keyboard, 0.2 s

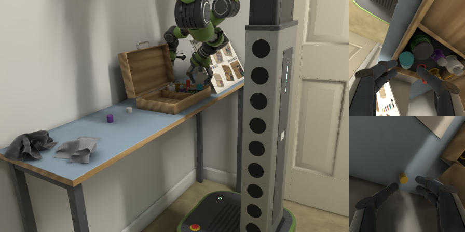R -48 386 1770, -13 97 -20, 3 -20 -98, 35, tips 0 -27 145, 12 26 146, -12 26 147. L 105 355 1505, -2 93 37, -99 -8 14, 40, tips 0 29 145, 12 -28 146, -12 -28 147. Base. Camera 443, -1 33 94, 100 4 0

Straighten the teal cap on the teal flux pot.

R> x1 L> d1 f1
